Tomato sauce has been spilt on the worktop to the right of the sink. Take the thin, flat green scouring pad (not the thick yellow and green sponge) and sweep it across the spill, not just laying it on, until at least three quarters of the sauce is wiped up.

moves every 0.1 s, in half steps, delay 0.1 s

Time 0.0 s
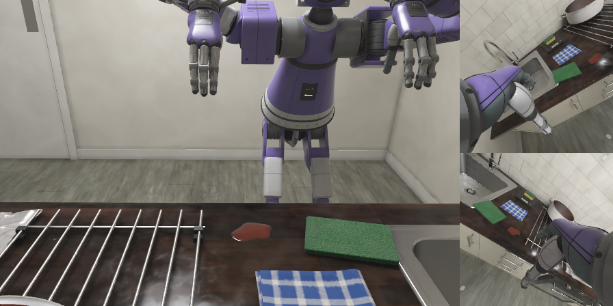C525 R493544433500600500501500400096t515488623i521606624m504606625r487607622e456497523 L588539432500600500498500600096t515512623i521394624m504394625r487393622e657515479

hold
R497500500
R490500502500502500500
R476498503498506499500
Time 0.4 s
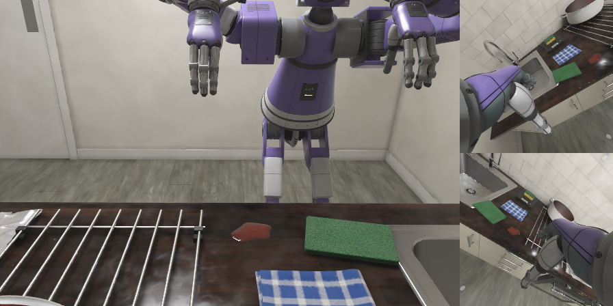C525 R493544433500600500501500400096t515488623i521606624m504606625r487607622e456498523 L588539432500600500498500600096t515512623i521394624m504394625r487393622e657515479

R459498507497510497500
R446500511497516497500e482520527
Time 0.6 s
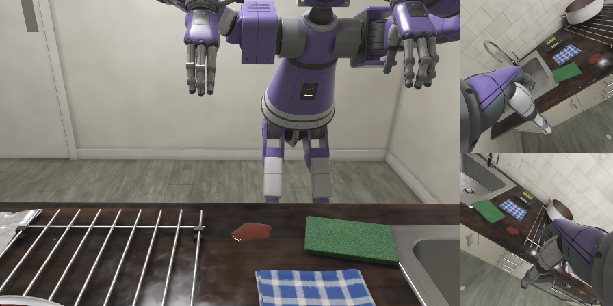C525 R490544433501600499499499400096t515488623i521606624m504606625r487607622e454500525 L588539432500600500498500600096t515512623i521394624m504394625r487393622e657515479

R434502515498518496500e480526533
R429506518498520496500e477534536
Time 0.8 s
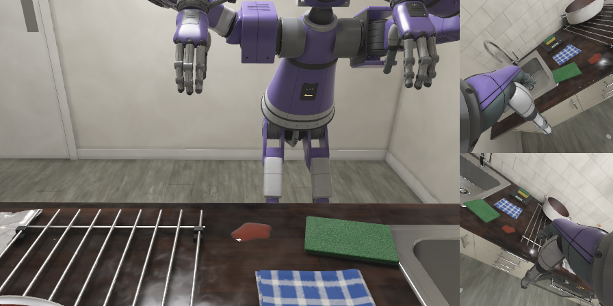C525 R484544434502600498492498400096t515488623i521606624m504606625r487607622e452502529 L588539432500600500498500600096t515512623i521394624m504394625r487393622e657515479

R424516521498522493500e473550537
R425526523499522492500e473558535
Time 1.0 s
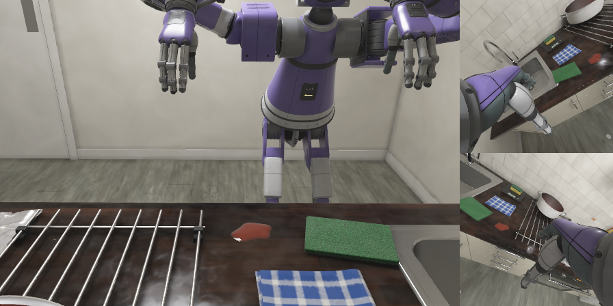C525 R476545436504600497485498401096t515488623i521606624m504606625r487607622e449507533 L588540432500600500498500600096t515512623i521394624m504394625r487393622e657515479

R431536522502522489500e474568527
R442544519502520489500e477574520
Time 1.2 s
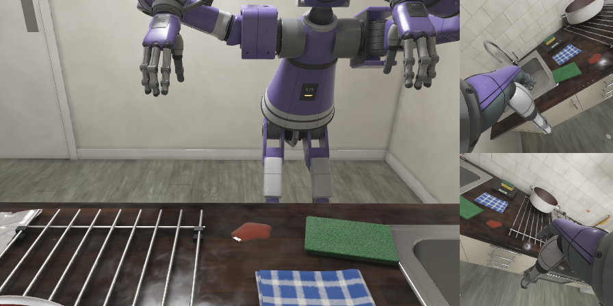C525 R470547438507600497479498402096t515488623i521606624m504606625r487607622e448511534 L588540432500600500498500600096t515512623i521394624m504394625r487393622e657515479

R458554512503518487500e481584510
R476560503505514485500e487590494
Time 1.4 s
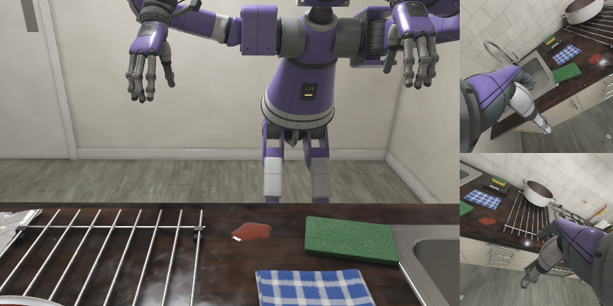C525 R463553440512599496470500405096t515488623i521606624m504606625r487607622e444524537 L588540432500600500498500600096t515512623i521394624m504394625r487393622e657515479

R497564492505508485500e494588479
R520562480506502487500e500582463
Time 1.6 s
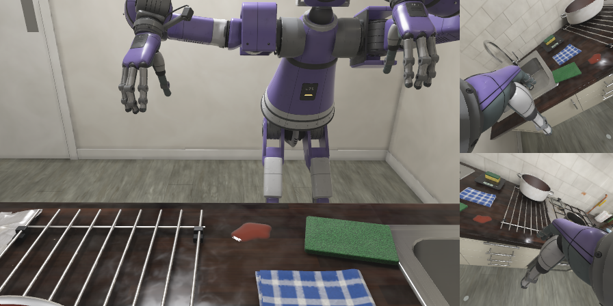C525 R461559440518598497466504406096t515488623i521606624m504606625r487607622e443533535 L588539432500600500498500600096t515512623i521394624m504394625r487393622e657515479

R542558470506498490500e509580450
R563544457505494494500e518574431
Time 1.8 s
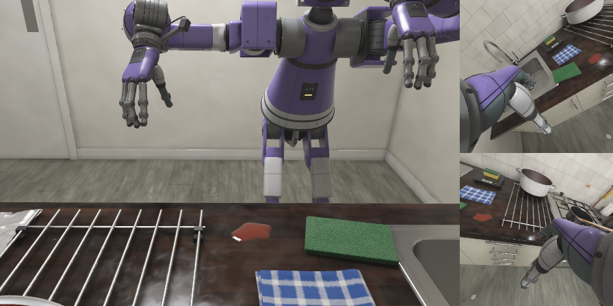C525 R464565438522597499466507406096t515488623i521606624m504606625r487607622e444541530 L588540432500600500498500600096t515512623i521394624m504394625r487393622e657515479

R579536452505490497500e524560423
R588520449503488500500e529544420
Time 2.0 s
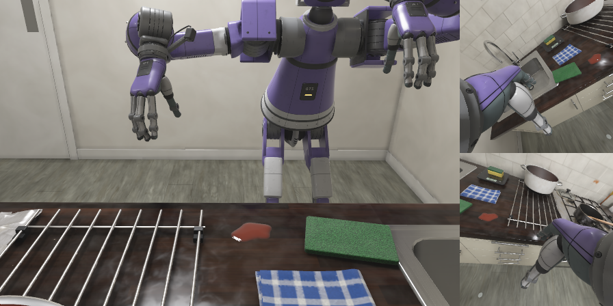C525 R471570434524597502468510406096t515488623i521606624m504606625r487607622e447548522 L588539432500600500498500600096t515512623i521394624m504394625r487393622e656515479

R594506449500486506500e535530417
R598492450499484510500e540514413
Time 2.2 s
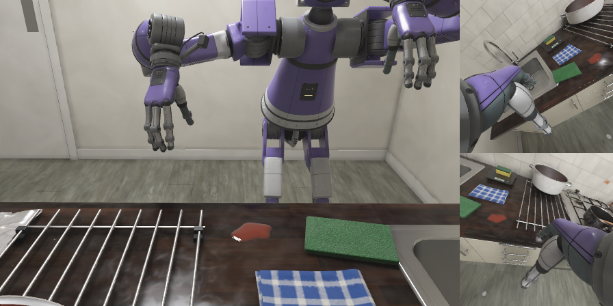C525 R478572430525597504472511405096t515488623i521606624m504606625r487607622e448550517 L588540432500600500498500600096t515512623i521394624m504394625r487393622e656515479

R597482454498482511500e542500417
R589476461497484513500e543488423
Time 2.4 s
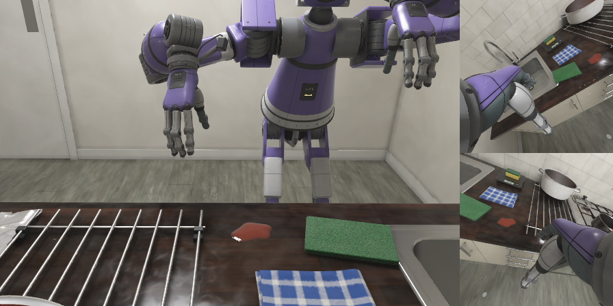C525 R488571425521598505477510403096t515488623i521606624m504606625r487607622e453552508 L588539432500600500498500600096t515512623i521394624m504394625r487393622e656515479

R584470467494486516500e540482432
R573468473494488516500e540482442
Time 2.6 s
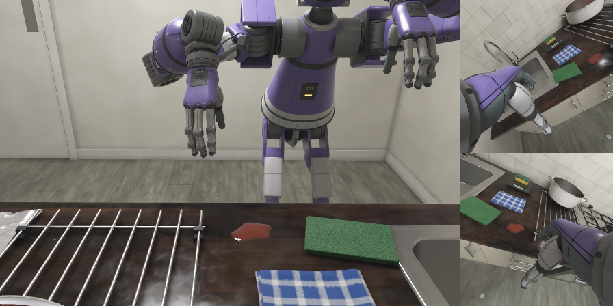C525 R500568419514599505483507402096t515488623i521606624m504606625r487607622e459550496 L588540432500600500498500600096t515512623i521394624m504394625r487393622e656515479

R565468480493490515500e537480450
R554472483494492513500e532478459
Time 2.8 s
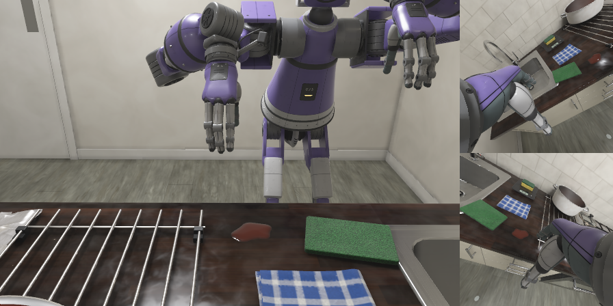C525 R505565417510599504486505401096t515488623i521606624m504606625r487607622e462549493 L588539432500600500498500600096t515512623i521394624m504394625r487393622e656515479

R542476488495494512500e523478470
R528482492495496509500e518484479
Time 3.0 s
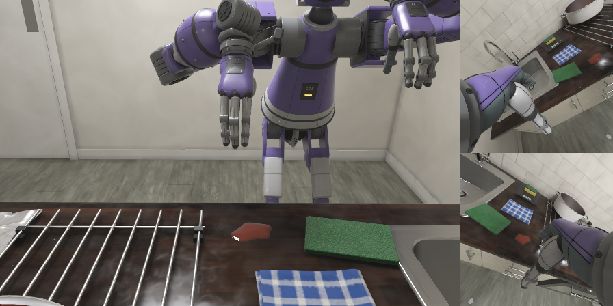C525 R512562415503600501490502401096t515488623i521606624m504606625r487607622e466545487 L588540432500600500498500600096t515512623i521394624m504394625r487393622e657515479

R517488496e509490489
R507494498499498502500
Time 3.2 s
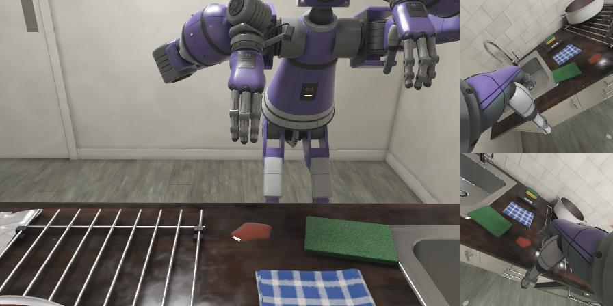C525 R514560414501600500491500400096t515488623i521606624m504606625r487607622e467544486 L588540432500600500498500600096t515512623i521394624m504394625r487393622e656515479

hold
hold
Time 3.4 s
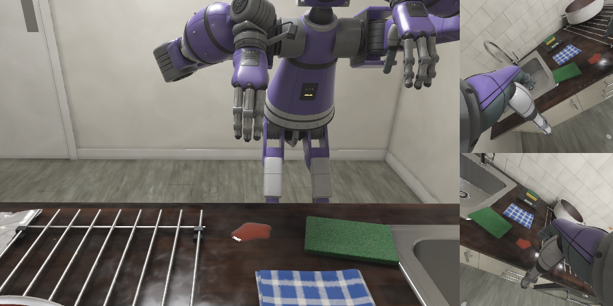C525 R515560414500600500491500400096t515488623i521606624m504606625r487607622e468544486 L588540432500600500498500600096t515512623i521394624m504394625r487393622e657515479

hold
Rt500497499i500504498m500501499
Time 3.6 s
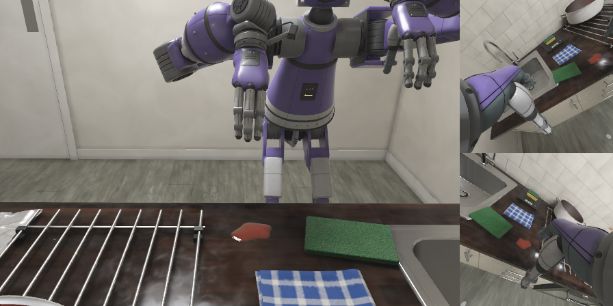C525 R515560414500600500492500400096t515488623i521606624m504606625r487607622e468544486 L588540432500600500498500600096t515512623i521394624m504394625r487393622e657515479

Rt500490495i500512494m500508496r500504498
Rt500482490i500518489m500513492r500512493
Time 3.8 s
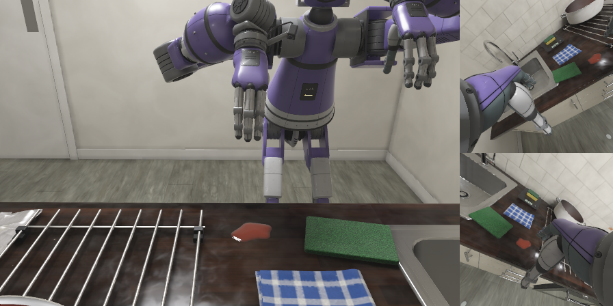C525 R515560414500600500492500400096t515487623i521606624m504607625r487607622e468544486 L588539432500600500498500600096t515512623i521394624m504394625r487393622e657515479

Rt501480486i500522484m500519487r500516490
Rt500486488m500513489r500516488
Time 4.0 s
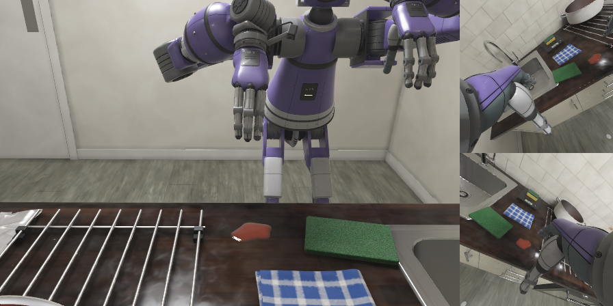C525 R515560414500600500492500400096t515478618i521613621m504613621r487611619e468544486 L588539432500600500498500600096t515512623i521394624m504394625r487393622e657515479

Rt499492493i500506493m500511491
Rt496497497i500503496m500506495r500508493
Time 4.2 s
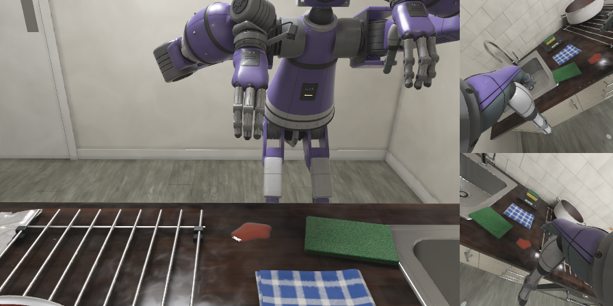C525 R515560414500600500492500400096t516466610i521626611m504624613r487622612e468544486 L588539432500600500498500600096t515512623i521394624m504394625r487393622e657515479

Rt499499498
R501502498t501502501i500496503m500498502r500498502
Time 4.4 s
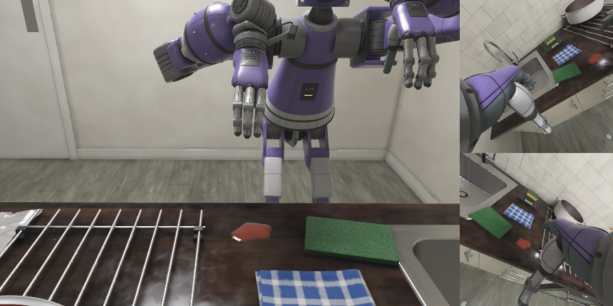C525 R515560414500600500492500400096t514464607i521628609m504629609r487627607e468544486 L588539432500600500498500600096t515512623i521394624m504394625r487393622e657515479

R517514486500502500500t502508506i500490508m500491507r500490508
R537528469500504500500t501512510i500488510m500488510r500488510
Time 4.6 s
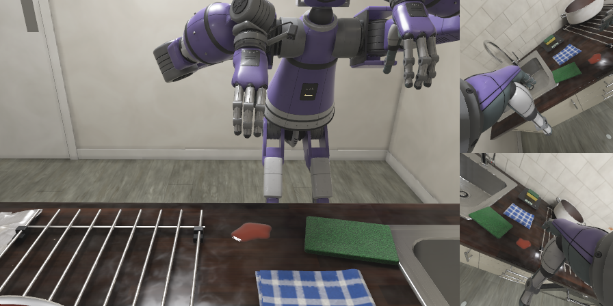C525 R515560414500600500491500400096t514465607i521627610m504629610r487628607e469544485 L588539432500600500498500600096t515512623i521394624m504394625r487393622e657515479

R557542452500506500500t500511508i500488508m500488509r500489508
R571550439499506502500t500508506i500494504m500495504r500495504
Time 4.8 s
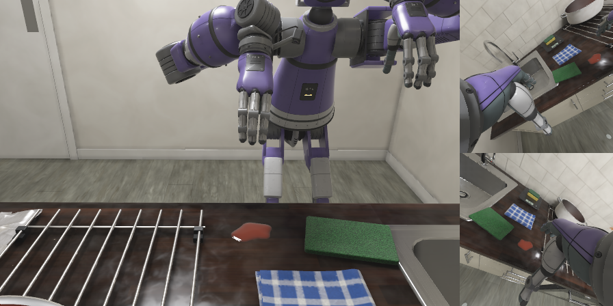C525 R520563410500600500490500401096t515473614i521619616m504621616r487619614e474546481 L588539432500600500498500600096t515512623i521394624m504394625r487393622e656515479

R576554436499506502500t500505503i500496502m500495503r500496502
R576554436497506500500t500504502m500497502
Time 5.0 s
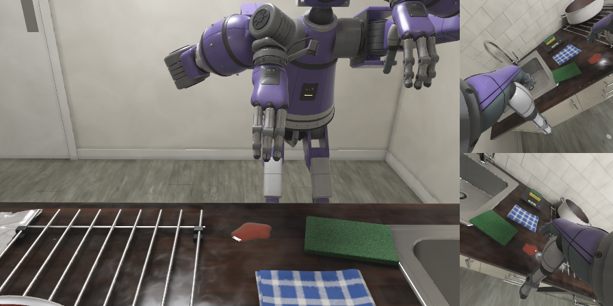C525 R526568405500600500488500401096t515477617i521614619m504617619r487616616e478547478 L588539432500600500498500600096t515512623i521394624m504394625r487393622e656515479

R576554436497508500500t500501501i500496502m500497501
R579556433497508500500t500493496i500500501m500499501
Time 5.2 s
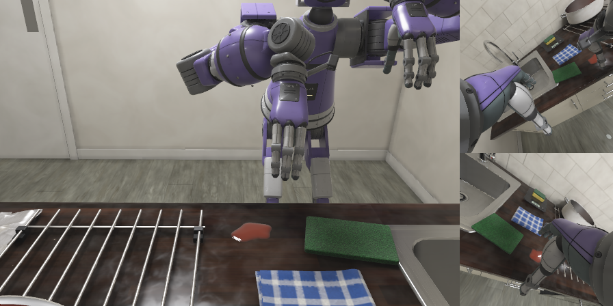C525 R534573399500600500486500401096t515480619i521613619m504615620r487615617e486549474 L588539432500600500498500600096t515512623i521394624m504394625r487393622e656515479

R576554436498508499500t500499499e594502467
R572552438498506499500t500508503i500496501m500498501
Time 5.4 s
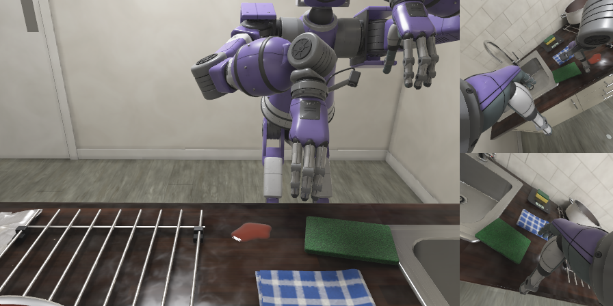C525 R542579392499600500483499401096t515478618i521612621m504614621r487614617e496550470 L588539432500600500498500600096t515512623i521394624m504394625r487393622e656515479

R558540447497506500500t500501500i500500499m501500500
R545532463t500502501i500500499m500499500
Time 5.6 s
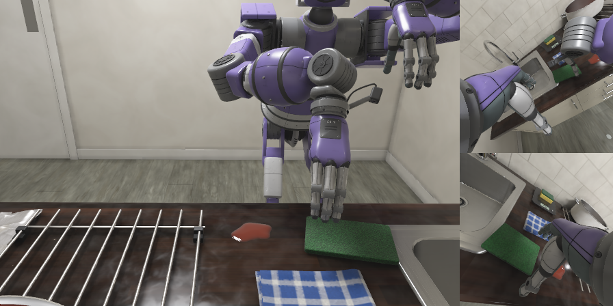C525 R550585385500600500481500402096t515479618i521612621m504613621r487614617e506550467 L588539432500600500498500600096t515512623i521394624m504394625r487393622e656515479

R527518478497502500500t500506501i500497501m500497500
Rt500516504i500490503m500494501
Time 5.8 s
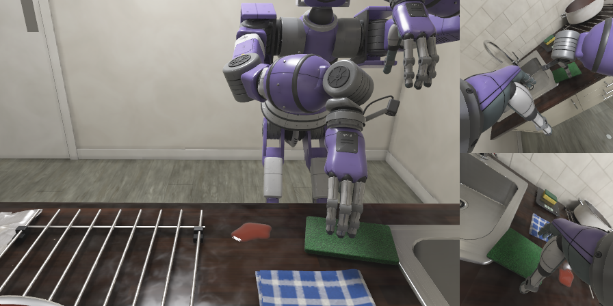C525 R555589381500600500479500402096t515480619i521612620m504613621r487614617e516550465 L588539432500600500498500600096t515512623i521394624m504394625r487393622e656515479

R500500497t501515504i500490503
Rt500493498i500506498m500504499
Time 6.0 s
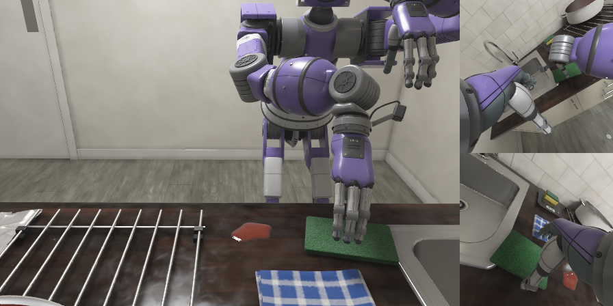C525 R556589380500600499479499402096t515491621i521605622m504609622r487614617e516550465 L588539432500600500498500600096t515512623i521394624m504394625r487393622e657515479

Rm500506499
hold
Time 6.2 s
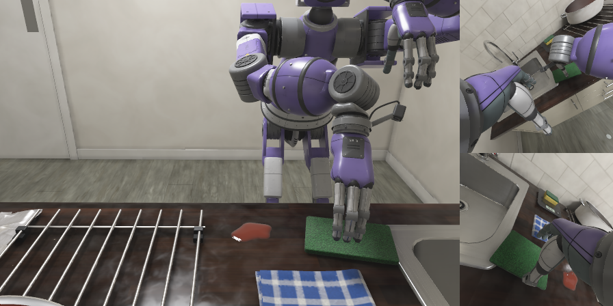C525 R556589380500600499479499402096t515493622i521604623m504609622r487614617e516550465 L588539432500600500498500600096t515512623i521394624m504394625r487393622e657515479

R498504499
R498518499
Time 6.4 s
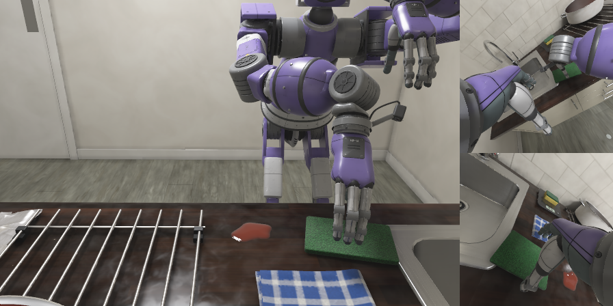C525 R556589380500600499479499402096t515481619i521613620m504614621r487614617e516550465 L588539432500600500498500600096t515512623i521394624m504394625r487393622e657515479

R498532499
R500538500
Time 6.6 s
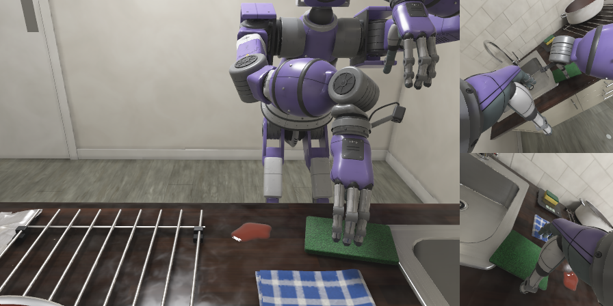C525 R556590380500600499479499402096t515481619i521613620m504614621r487614617e516550466 L588539432500600500498500600096t515512623i521394624m504394625r487393622e657515479

R500536500
R500534500
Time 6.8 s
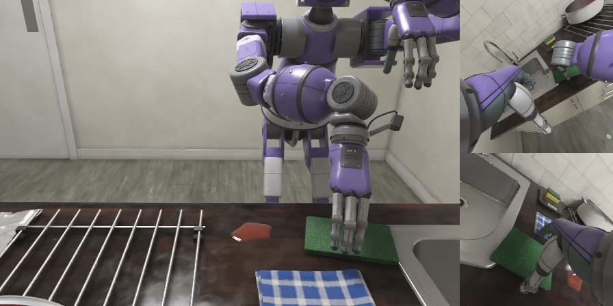C525 R556595380500600499479499402096t515481619i521613620m504614621r487614617e517553466 L588540432500600500498500600096t515512623i521394624m504394625r487393622e657515479

R500528500
R500516500
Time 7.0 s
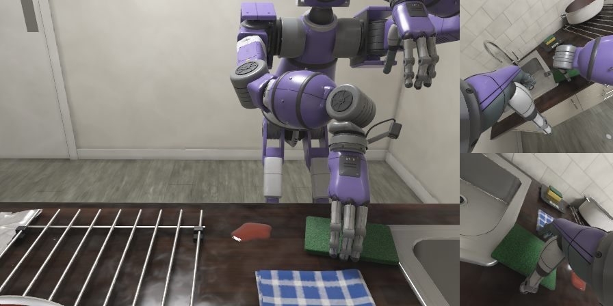C525 R556598380500600499479499402096t515481619i521613620m504614621r487614617e517554466 L588539432500600500498500600096t515512623i521394624m504394625r487393622e657515479

hold
hold
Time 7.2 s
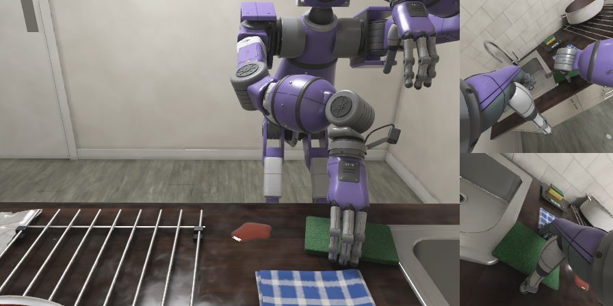C525 R556600380500600499479499402096t515481619i521613620m504614621r487614617e517555467 L588539432500600500498500600096t515512623i521394624m504394625r487393622e657515479

R500506500
R500508500
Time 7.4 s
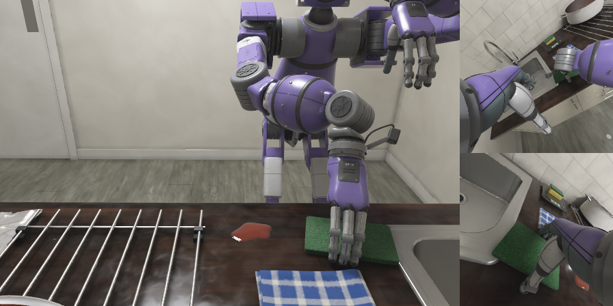C525 R556600380500600499479498402096t515481619i521613620m504614621r487614617e517555467 L588539432500600500498500600096t515512623i521394624m504394625r487393622e657515479

hold
R500508500
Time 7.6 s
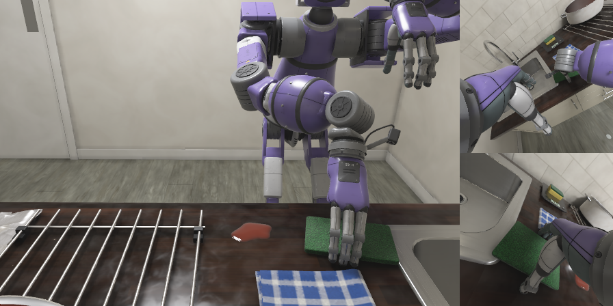C525 R556600380500600498479498402096t515480619i521613620m504614621r487614617e517555467 L588539432500600500498500600096t515512623i521394624m504394625r487393622e657515479

Rt501500500
hold
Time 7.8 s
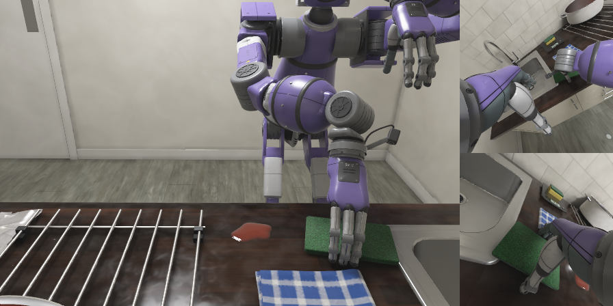C525 R556600380500600498479498402096t515480619i521613620m504614621r487614617e517555467 L588539432500600500498500600096t515512623i521394624m504394625r487393622e657515479

Rt501502502i500498502m500498502r500498501
R500498500t500504503i500496503m500495503r500493504
